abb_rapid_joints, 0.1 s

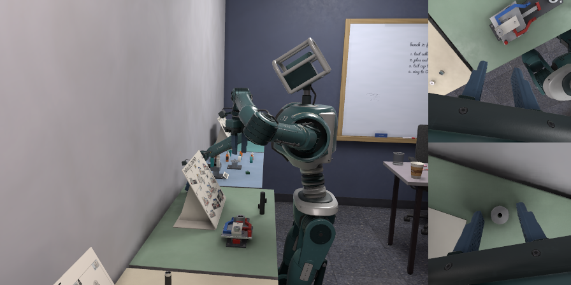R joints 67 46 -98 50 -73 39 -33, 601 -394 22, 37 19 -91, 48 -88 1, 49. L joints 111 58 -79 132 -62 103 -146, 294 202 387, 0 0 -100, -70 -71 0, 36. Torso joints 495. Base. Camera 220 1674 703, 11 -98 -19, -99 -12 1
T_ROB_R: MoveAbsJ [66.7,45.6,-97.5,50.2,-72.8,39.2,-33.3], vmax, fine, tool0;
T_ROB_R: g_MoveTo 48.6;
T_ROB_L: MoveAbsJ [110.8,58.2,-78.8,132.0,-62.1,103.2,-146.4], vmax, fine, tool0;
T_ROB_L: g_MoveTo 36.2;
Set_torso [494.6];
Set_base [0.0,0.0,0.0];

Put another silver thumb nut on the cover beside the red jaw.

T_ROB_R: g_MoveTo 8.6;
Set_base [-0.2,0.0,0.0];
